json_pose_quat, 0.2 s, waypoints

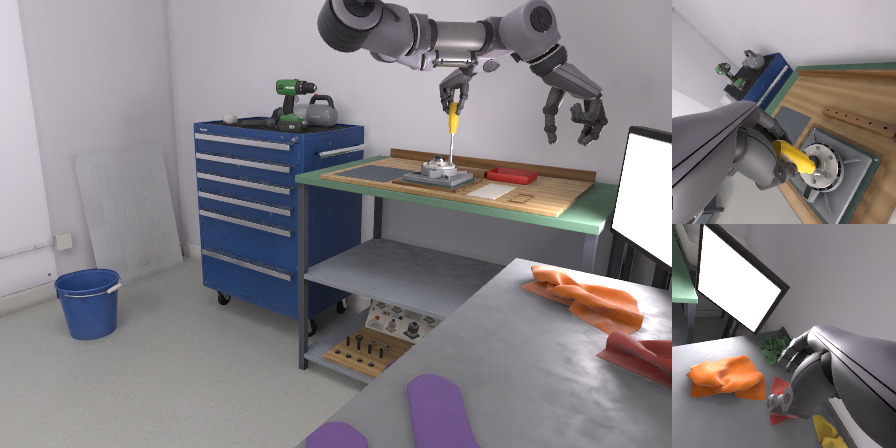R 381 -399 1120, 0 0 -100, 98 -18 0, 41, tips 15 19 124, 23 75 126, 5 75 125, -11 40 66, -27 38 59. L 453 390 1105, -5 -3 -100, 37 -93 1, 20, tips 15 -29 124, 22 -64 125, 5 -62 125, -12 -43 56, -28 -40 50. Base. Camera -207 -1330 1243, 15 95 -29, 99 -15 1
{"right": {"position": [0.381, -0.399, 1.120], "rotation": [0.000, -0.767, -0.642, 0.001], "gripper": 0.041, "thumb": [0.015, 0.019, 0.124], "index": [0.023, 0.075, 0.126], "middle": [0.005, 0.075, 0.125], "ring": [-0.011, 0.040, 0.066], "little": [-0.027, 0.038, 0.059]}, "left": {"position": [0.453, 0.390, 1.105], "rotation": [0.010, 0.982, 0.186, -0.027], "gripper": 0.020, "thumb": [0.015, -0.029, 0.124], "index": [0.022, -0.064, 0.125], "middle": [0.005, -0.062, 0.125], "ring": [-0.012, -0.043, 0.056], "little": [-0.028, -0.040, 0.050]}, "base": [0.000, 0.000, 0.000]}

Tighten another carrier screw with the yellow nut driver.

{"right": {"position": [0.380, -0.400, 1.120], "rotation": [0.001, -0.767, -0.641, 0.001], "gripper": 0.042, "thumb": [0.014, 0.018, 0.125], "middle": [0.005, 0.076, 0.125], "little": [-0.027, 0.037, 0.059]}, "left": {"position": [0.452, 0.389, 1.102], "rotation": [0.003, 0.997, -0.066, -0.029], "gripper": 0.005, "thumb": [0.020, -0.066, 0.108], "index": [0.020, -0.040, 0.116], "middle": [0.005, -0.049, 0.119]}}
